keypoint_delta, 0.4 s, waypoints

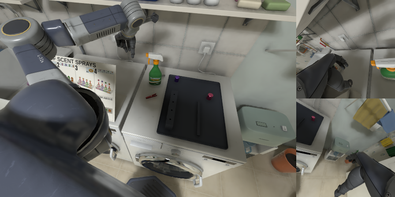R 462 421 -48, 0 100 0, 63 0 78, 96, tips 15 -12 123, 21 106 124, 4 106 125, -13 107 122, -28 104 102. L -91 367 583, 0 100 0, 48 0 -88, 42, tips 15 -18 125, 24 -76 125, 6 -75 126, -10 -40 66, -22 -39 60. Base. Head 39 52. Camera 625, 0 79 62, 100 0 0

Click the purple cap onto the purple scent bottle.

R500500500t500500500 L649476482494499491504500505t500500500i500500500m500500500r500500500l500500500 B500500500
